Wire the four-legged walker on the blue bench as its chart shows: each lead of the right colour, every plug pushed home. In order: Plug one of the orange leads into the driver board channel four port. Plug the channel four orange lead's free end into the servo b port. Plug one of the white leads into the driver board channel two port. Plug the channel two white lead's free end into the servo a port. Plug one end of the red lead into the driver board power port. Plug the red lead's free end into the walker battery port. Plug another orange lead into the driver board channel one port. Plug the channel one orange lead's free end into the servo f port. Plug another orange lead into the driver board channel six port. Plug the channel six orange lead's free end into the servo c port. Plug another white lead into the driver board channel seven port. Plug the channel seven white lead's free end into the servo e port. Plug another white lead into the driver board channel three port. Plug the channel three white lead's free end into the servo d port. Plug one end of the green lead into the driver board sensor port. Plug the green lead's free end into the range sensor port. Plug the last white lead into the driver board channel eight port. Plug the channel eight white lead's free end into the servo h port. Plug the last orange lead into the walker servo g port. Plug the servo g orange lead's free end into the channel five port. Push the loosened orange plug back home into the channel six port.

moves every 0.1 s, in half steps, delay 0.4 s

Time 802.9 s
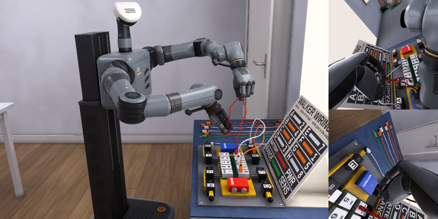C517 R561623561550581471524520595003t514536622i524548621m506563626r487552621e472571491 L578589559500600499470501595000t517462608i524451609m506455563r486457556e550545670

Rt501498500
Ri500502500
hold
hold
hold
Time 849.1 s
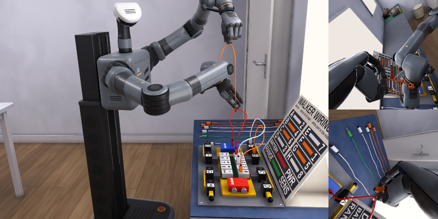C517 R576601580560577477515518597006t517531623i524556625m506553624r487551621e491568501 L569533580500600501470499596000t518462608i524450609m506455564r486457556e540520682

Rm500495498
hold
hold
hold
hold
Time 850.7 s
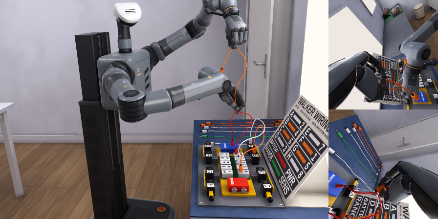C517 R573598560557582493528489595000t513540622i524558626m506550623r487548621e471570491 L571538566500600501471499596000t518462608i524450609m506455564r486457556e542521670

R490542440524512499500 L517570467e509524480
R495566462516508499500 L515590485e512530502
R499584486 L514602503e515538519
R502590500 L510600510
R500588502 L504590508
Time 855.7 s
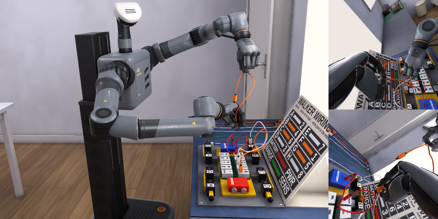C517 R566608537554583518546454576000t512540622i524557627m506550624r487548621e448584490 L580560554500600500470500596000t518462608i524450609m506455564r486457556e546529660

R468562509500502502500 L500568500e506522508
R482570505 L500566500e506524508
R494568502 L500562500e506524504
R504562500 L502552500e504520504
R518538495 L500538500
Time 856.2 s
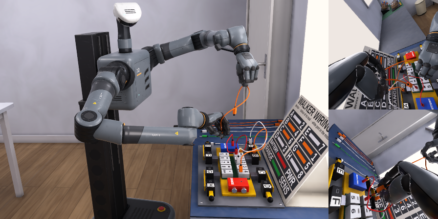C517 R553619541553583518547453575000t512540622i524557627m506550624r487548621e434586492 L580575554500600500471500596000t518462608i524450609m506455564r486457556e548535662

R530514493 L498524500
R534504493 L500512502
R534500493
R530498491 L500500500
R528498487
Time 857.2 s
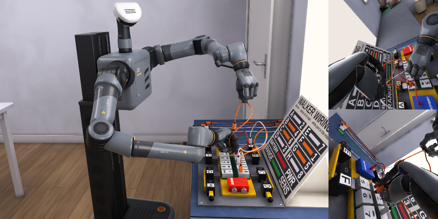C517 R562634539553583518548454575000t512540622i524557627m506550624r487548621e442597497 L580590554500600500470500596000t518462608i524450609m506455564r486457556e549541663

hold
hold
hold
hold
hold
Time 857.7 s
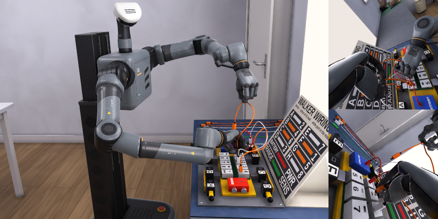C517 R569635536552583518548454575000t512540622i524557627m506550624r487548621e448598497 L580590554500600500470500596000t518462608i524450609m506455564r486457556e549541663

hold
hold
hold
hold
hold
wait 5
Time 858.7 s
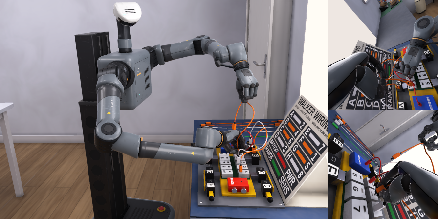C517 R569635536553583518548454575000t512540622i524557627m506550624r487548621e448598497 L580590554500600500470500596000t518462608i524450609m506455564r486457556e549541663

hold
hold
hold
hold
hold
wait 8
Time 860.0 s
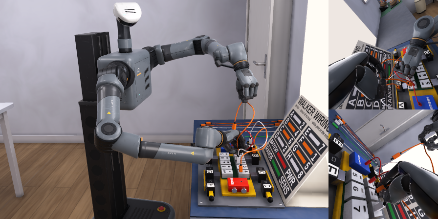C517 R569635536553583518548454575000t512540622i524557627m506550624r487548621e448598497 L580590554500600500470500596000t518462608i524450609m506455564r486457556e549541663

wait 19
R500504502504500500500
R500506502506500500500
R500508500
R500508500502500500500
R498508502
R498508500
R500508500
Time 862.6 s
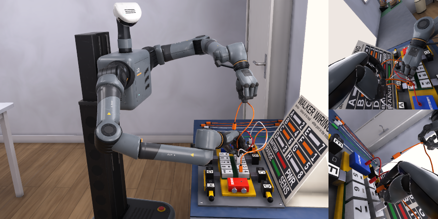C517 R569635536553583520548452574000t512540622i524557627m506550624r487548621e448599498 L580590554500600500470500596000t518462608i524450609m506455564r486457556e549541663

R500506500
hold
R500504500
hold
hold
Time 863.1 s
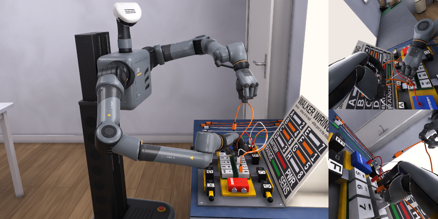C517 R569637536553582520548451573000t512540622i524557627m506550624r487548621e448601499 L580590554500600500470500596000t518462608i524450609m506455564r486457556e549541663

R500508500500504502500
R498512500500508502500
R498516498500508500500
R498518498
R500518498500498502500
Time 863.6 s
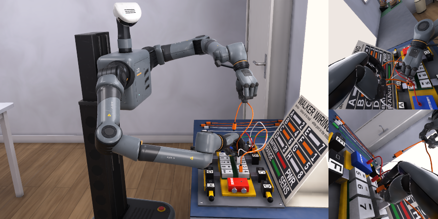C517 R569637536553582520548451573000t512540622i524557627m506550624r487548621e448601499 L580590554500600500470500596000t518462608i524450609m506455564r486457556e549541663

R500518498500494502500
R500520498498492502500
R500520496498490502500
R500520496
R500518498
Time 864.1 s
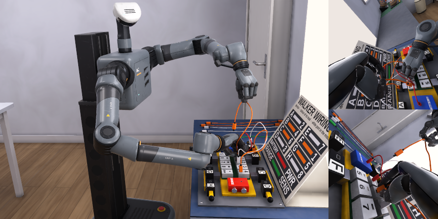C517 R569638536554582519550451571000t512540622i524558627m506550624r487548621e447602500 L580589554500600500470500596000t518462608i524450609m506455564r486457556e549541663

R498518496500504502500
R498520496500506502500
R498520498498506502500
R498522496
hold
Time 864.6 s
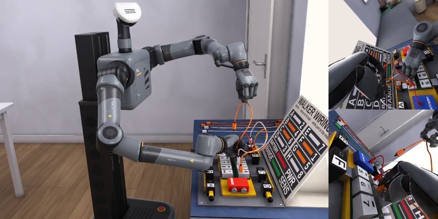C517 R569639536553582522546451574000t512541622i524558627m506551624r487548621e449602500 L580589554500600500470500596000t518462608i524450609m506455564r486457556e549541663

hold
R500512496t509526488i498476491m500491496
R500506496t507516493i498481493m500498498r500505500
R498504498t505497500i500498497m500510500r499511500
R498504498t503484502i501510499m500520502r498520500
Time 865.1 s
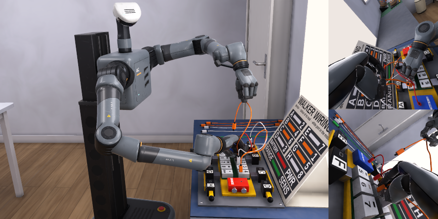C517 R569640536554582520548451572000t511542621i524559627m506551624r487548621e448603500 L580589554500600500470500596000t518462608i524450609m506455564r486457556e549541663

Rt504482502i501511498m500517501r499515500
R496502498t505479503i501511498
R490492498t505479503i501505499r500505500 L500496498
R484476501t505480503i500501500 L502494496
R476454503498500500500t502486502 L500490494
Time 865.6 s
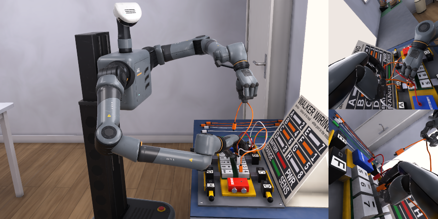C517 R569639535553582520549451572010t513538621i525564626m506565625r486563621e448602500 L580590554500600500470500596000t518462608i524450609m506455564r486457556e549541663

R470440511494496500500t499500500 L498486494
R469440523484492501500t498507500 L498482494
R471444533474490503500 L500480494
R473450537470488503500 L502478492
R475454537470486503500 L500478492
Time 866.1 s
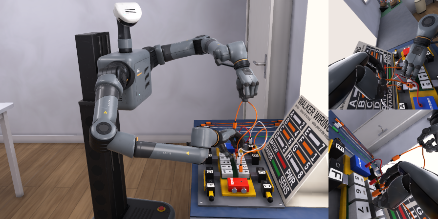C517 R564632536553583518549453573039t519515624i526570625m506570625r485570621e444597497 L580588553500600500471500596000t518462608i524450609m506455564r486457556e549541663

R481450537470486503500 L498482492
R487446535468488503500e532434489 L500486492
R495442534468488503500 L502490496
R503440532470488503500 L502492498
R509436530470488503500
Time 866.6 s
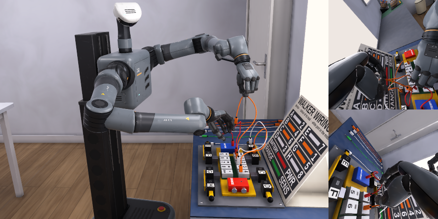C517 R557617544550587502541474587031t517523624i526570625m506570625r485570621e444576488 L580582551500600500470500596000t518462608i524450609m506455564r486457556e549539660

R513436530472488503500
R515442527476490503500
R513452522478492503500
R511462518482494503500
R507472514488494500500
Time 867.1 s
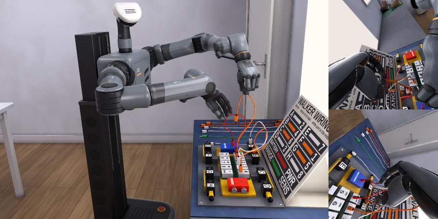C517 R557601552549585481531503595031t517523624i526570625m506570625r485570621e456562487 L580580550500600500471500596000t518462608i524450609m506455564r486457556e548538659

R502484506
R500494502498500500500
hold
hold
R510516490504496496500r500501500
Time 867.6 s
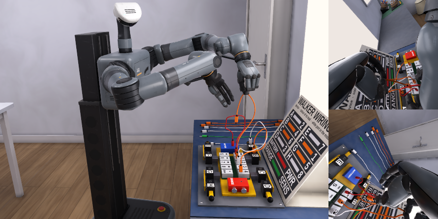C517 R560590556550582470525520595031t517523624i526570625m506571625r485570621e470559489 L580580550500600500470500596000t518462608i524450609m506455564r486457556e548538659

R519530477506490494500
R525540469508488494500
R529542469508490492500
R529544477504492494500
R527540485502496496500
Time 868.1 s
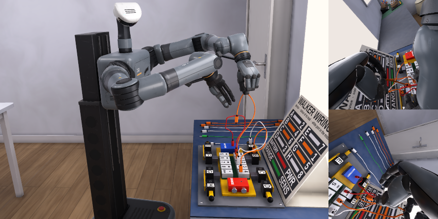C517 R562592555551581472523518596031t517523624i526570625m506571625r485571621e469559489 L580580550500600500470500596000t518462608i524450609m506455564r486457556e548538659

R524532491
R518524493500500500500
R510512496 L498498500
R502504500
hold
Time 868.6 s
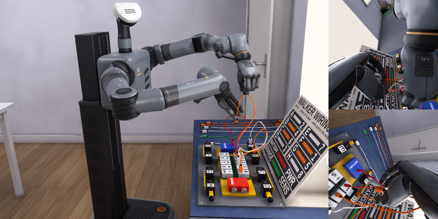C517 R569603549557580480517513598031t517523624i526570625m506571625r485571621e467567489 L580580550500600500470500596000t518462608i524450609m506455564r486457556e548538659

hold
R500498502496508500500
R498498504490516500500
R498498508486520503500
R498498508484522503500
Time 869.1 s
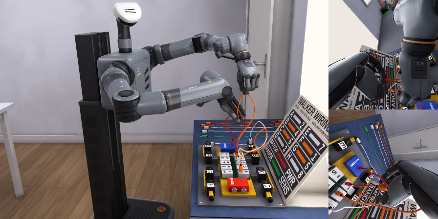C517 R571606548557580480517513598031t517523624i526570625m506571625r485571621e468569490 L580580550500600500470500596000t518462608i524450609m506455564r486457556e548538659

R498496508486522501500
R498498506488520500500
R498498506490516502500
R498498504492512502500 L500500500
hold
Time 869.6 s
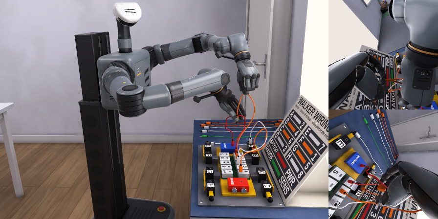C517 R571605549552578464530522593031t517523624i526570625m506571625r485571621e472565490 L580580550500600500470500596000t518462608i524450609m506455564r486457556e548538659

R500500502498502500500
R500500500
hold
R500500500502498500500
R500500498508494502500
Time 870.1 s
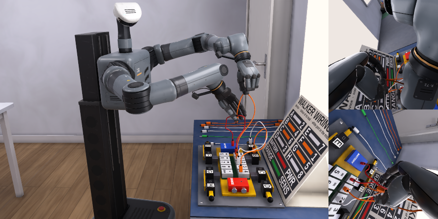C517 R571605549546574451542530585031t517523624i526570625m506571625r485571621e477563492 L580580550500600500470500596000t518462608i524450609m506455564r486457556e548538659

R502500492516488503500
R504500490520484505500
R504500488520484505500
R504500492518486503500
R504500494514490501500
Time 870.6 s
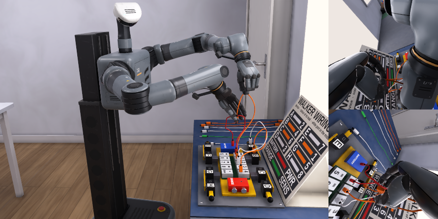C517 R571605549546577456539527588031t517523624i526570625m506571625r485571621e476564492 L580580550500600500470500596000t518462608i524450609m506455564r486457556e548538659

R502500498508494502500
hold
hold
R498500504490506498500
R496500508482514497500
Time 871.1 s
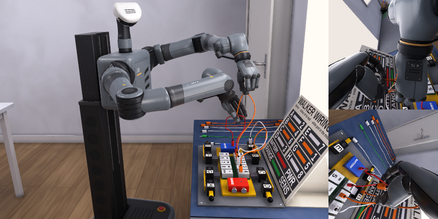C517 R572605547548584475527513595031t517523624i526570625m506571625r485571621e471567490 L580580550500600500471500596000t518462608i524450609m506455564r486457556e548538659

R496500510480516495500
R496500510480516495500
R496498508482514497500
R498498506486510497500
hold
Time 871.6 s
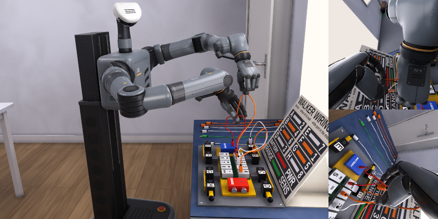C517 R571605548547582467532519593031t517523624i526570625m506571625r485571621e473566491 L580580550500600500471500596000t518462608i524450609m506455564r486457556e548538659

R498500502
hold
hold
R494492506
R488482512
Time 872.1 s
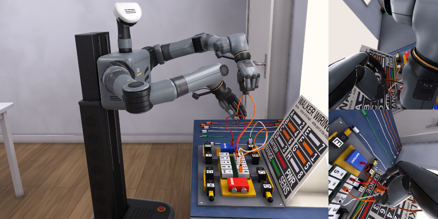C517 R571605549546574451542530586031t517523624i526570625m506571625r485571621e477563492 L580580550500600500470500596000t518462608i524450609m506455564r486457556e548538659

R485472517
R481466521
R475462523 L496500496
R467460523 L494498490
R454466512504496502500 L489498482
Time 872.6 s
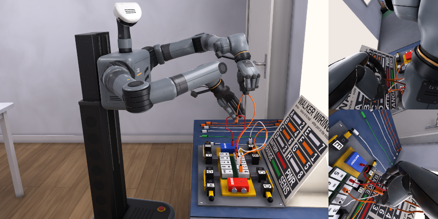C517 R569602551546574452542530586031t517523624i526570625m506571625r485571621e477562492 L580580550500600500471500596000t518462608i524450609m506455564r486457556e548538659

R442474498506490504500e447472482 L483498477e498500490
R437484484508488504500 L475498473e495492482
R437494474508488502500 L467498473e493488482
R443500472508488502500 L463500479
R449500476508488504500 L462500487
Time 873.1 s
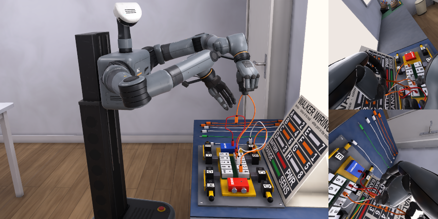C517 R559593556547576454540528587031t517523624i526570625m506571625r485571621e475558491 L578580547500600500470500596000t518462608i524450609m506455564r486457556e548538657

R457500482508490504500 L458502496
R465500483506492504500 L456502502
R471500487504494502500 L456502506
R478500489502496502500 L460502506
L466504505
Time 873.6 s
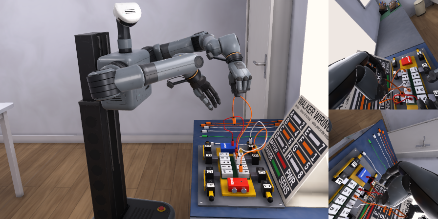C517 R544591550549580466529522593031t517523624i526570625m506571625r485571621e452550487 L569580541500600500470500596000t518462608i524450609m506455564r486457556e547536653

R498500498502498500500 L472502505e498490508
L480502505e498490506
L488500502
L492500502
hold
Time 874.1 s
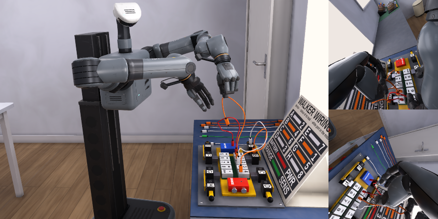C517 R538591548550582470524520595031t517523624i526570625m506571625r485571621e440541489 L558580543500600500470500595000t518462608i524450609m506455564r486457556e547535656

R500500500 L500500500
hold
hold
L502500506
L506500512
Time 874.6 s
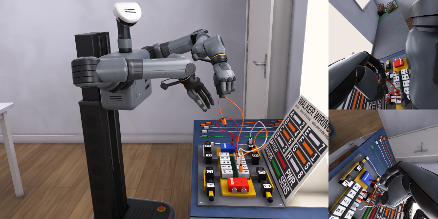C517 R538591547550582471524519595031t517523624i526570625m506571625r485571621e439540489 L555581543500600500470500595000t518462608i524450609m506455564r486457556e547533657

L511500520
L515502525
L519504533
L523504539
L526506541
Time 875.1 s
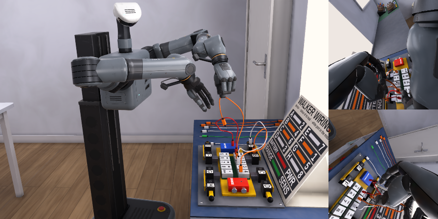C517 R538591547550582471524519595031t517523624i526570625m506571625r485571621e439540489 L556581545500600500470500596000t518462608i524450609m506455564r486457556e547533658

L527506539
L529508537e497500532
L533508537
L533508535
L531508531
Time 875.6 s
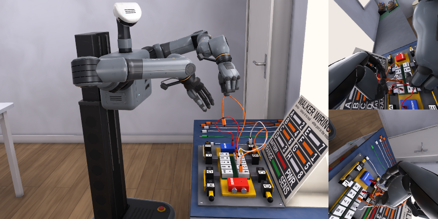C517 R538591547550582471524519595031t517523624i526570625m506571625r485571621e439540489 L563582555500600500470500595000t518462608i524450609m506455564r486457556e548535667

L529506525
L525504519
L517504513
L508504508
L504502504
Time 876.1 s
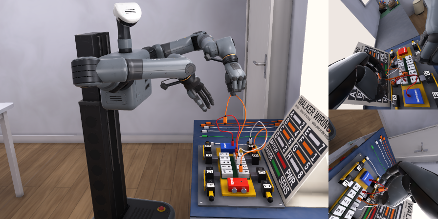C517 R538591547550582471524519595031t517523624i526570625m506571625r485571621e439540489 L571584564500600500470500596000t518462608i524450609m506455564r486457556e547537675

L502500502
hold
hold
hold
hold
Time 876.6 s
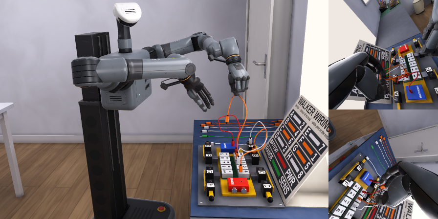C517 R538591547550582471524519595031t517523624i526570625m506571625r485571621e439540489 L575585567500600500470500596000t518462608i524450609m506455564r486457556e547538677

hold
hold
hold
hold
hold
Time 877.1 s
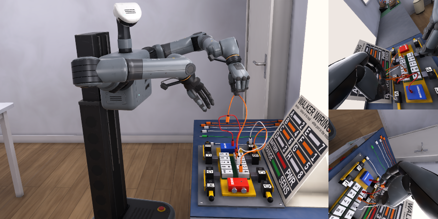C517 R538591547550582471524519595031t517523624i526570625m506571625r485571621e439540489 L575585567500600500470500596000t518462608i524450609m506455564r486457556e547538677

hold
R494502504 L494498498
R488504506 L486498497
R486504509 L476498495
R484504509 L468496493
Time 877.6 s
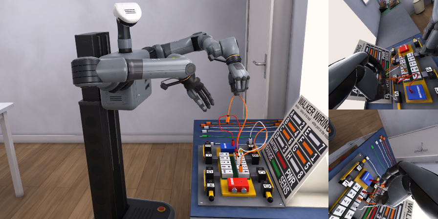C517 R538591547550582471524519595031t517523624i526570625m506571625r485571621e439540489 L575585567500600500470500596000t518462608i524450609m506455564r486457556e547538677

R480504511 L462496489
R478506513 L454496488e498488496
R480506513 L449496484e498486492
R480504513 L451494480e499488486
R487500515498502500500 L455494474e501492478
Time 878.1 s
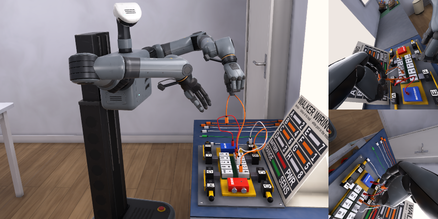C517 R535592549550582471524519595031t517523624i526570625m506571625r485571621e437537490 L570585565500600500470500596000t518462608i524450609m506455564r486457556e547537677

R495496516 L463494467e501492472
R504494512500500500500 L471494463
R508492508 L479494461
R508492508 L485494465
R508492506 L491494470
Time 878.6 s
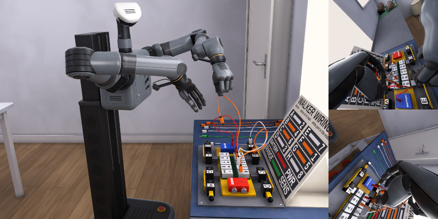C517 R530593553550581470525520595031t517523624i526570625m506571625r485571621e434533492 L556583559500600500470500596000t518462608i524450609m506455564r486457556e547534674

R504496504 L495496480
L498498488
R500500502 L498498494
hold
L500500500
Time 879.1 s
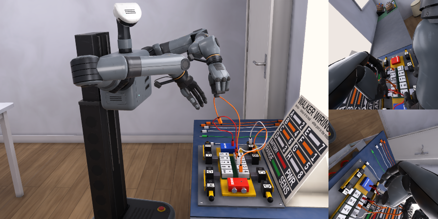C517 R532591555550581470525520595031t517523624i526570625m506571625r485571621e439539489 L551582550500600501470500596000t518462608i524450609m506455564r486457556e547533664

hold
hold
hold
R498508492 L502506498
R497518482 L504514494
R495524478 L506524490
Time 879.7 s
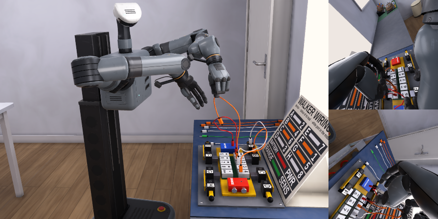C517 R532591555550581470525520595031t517523624i526570625m506571625r485571621e440540489 L551581549500600500470500595000t518462608i524450609m506455564r486457556e547533662

R495526474502498500500 L507530484
R497526474 L505532480
R497526476 L499530478
R497522480 L491522476e499504476
R495516484 L487514474
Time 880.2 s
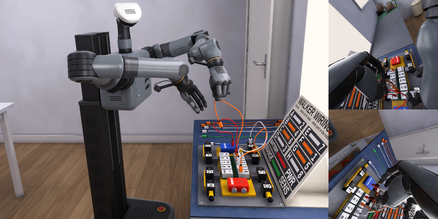C517 R531595552550581470525520595031t517523624i526570625m506571625r485571621e436536491 L552584547500600500470500595000t518462608i524450609m506455564r486457556e548535661

R498508490 L487506480
L488502488
L494500494
L498500498
hold
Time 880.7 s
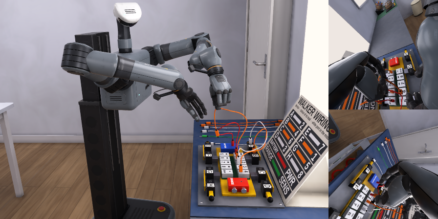C517 R530601546550582471524519595031t517523624i526570625m506571625r485571621e432530494 L551592540500600501470499595000t518462608i524450609m506455564r486457556e548537655

hold
hold
hold
hold
hold
